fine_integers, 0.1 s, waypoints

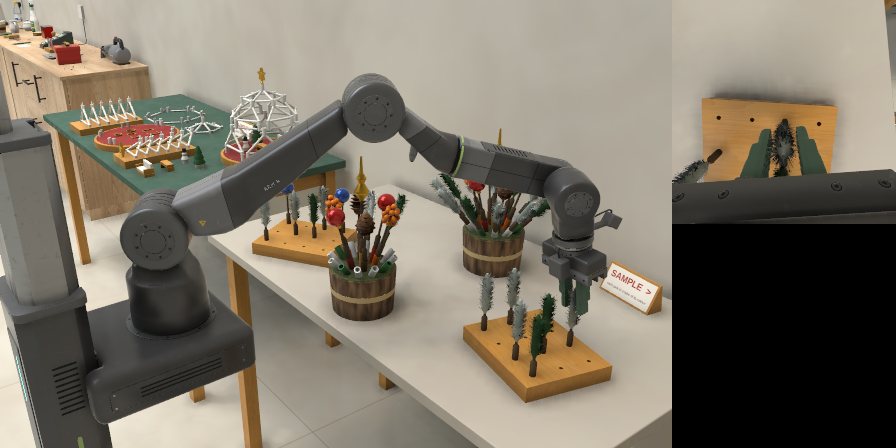R 667 -445 122, 17 -2 -99, -12 -99 0, 26. Base. Camera -312 -1103 756, 52 76 -39, 82 -57 -3
66747,-44490,12242,31110,-1934,2697,2584,0,0,0

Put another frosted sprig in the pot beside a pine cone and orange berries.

66757,-44488,14242,31101,-1835,2735,2285,-12,16,-1
